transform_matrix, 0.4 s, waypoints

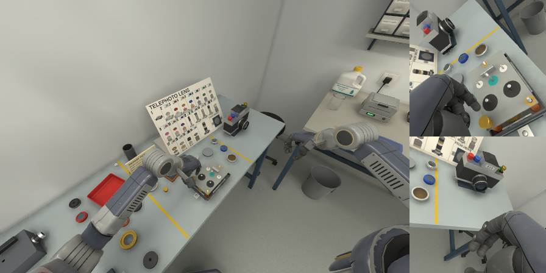R 484 -399 191, 0 0 -100, 99 17 0, 21, tips 14 29 124, 23 64 125, 7 65 125, -10 40 66, -21 39 60. L 477 1 102, -1 0 -100, -70 71 1, 26, tips 15 -18 124, 15 -76 125, 6 -43 74, -10 -40 66, -21 -39 59. Base. Camera 114 -11 701, 70 -8 -71, -11 -99 0
right matrix: -0.167 0.986 0.004 0.484 0.986 0.167 0.003 -0.399 0.003 0.004 -1.000 0.191; gripper: 0.021; thumb: 0.014 0.029 0.124; index: 0.023 0.064 0.125; middle: 0.007 0.065 0.125; ring: -0.010 0.040 0.066; little: -0.021 0.039 0.060
left matrix: -0.715 -0.700 -0.009 0.477 -0.700 0.715 0.001 0.001 0.006 0.007 -1.000 0.102; gripper: 0.026; thumb: 0.015 -0.018 0.124; index: 0.015 -0.076 0.125; middle: 0.006 -0.043 0.074; ring: -0.010 -0.040 0.066; little: -0.021 -0.039 0.059
base: 0.000 0.000 0.000

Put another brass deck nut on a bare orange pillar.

right matrix: -0.167 0.986 0.004 0.484 0.986 0.167 0.003 -0.399 0.002 0.004 -1.000 0.191; thumb: 0.015 0.029 0.124; index: 0.023 0.065 0.126; ring: -0.010 0.040 0.065; little: -0.021 0.040 0.059
left matrix: -0.918 -0.396 -0.008 0.481 -0.397 0.918 0.006 0.065 0.005 0.009 -1.000 0.100; gripper: 0.027
base: 0.000 -0.001 0.000
